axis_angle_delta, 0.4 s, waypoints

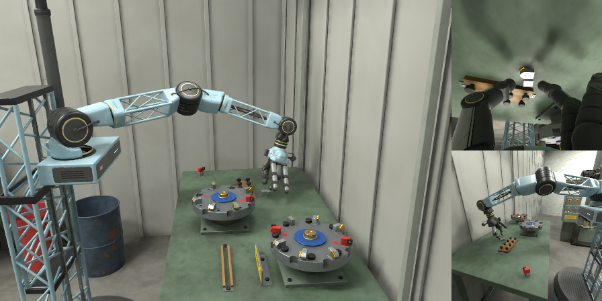R 833 251 908, -31 -13 -94, 30 -95 4, 44, tips 0 -35 175, 30 123 159, 0 33 178, -30 125 157. Base. Camera 631 -1371 1595, 0 95 -31, 100 -1 -3

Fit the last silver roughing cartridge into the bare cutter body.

position: 0.0 -0.2 -2.7; rotation: -0.08 0.64 0.76 0.7; gripper: 3.9; thumb: 0.0 0.4 0.0; index: 0.0 0.3 -0.2; middle: 0.0 -0.4 0.0; ring: 0.0 0.0 0.0
base: 0.0 0.0 0.0
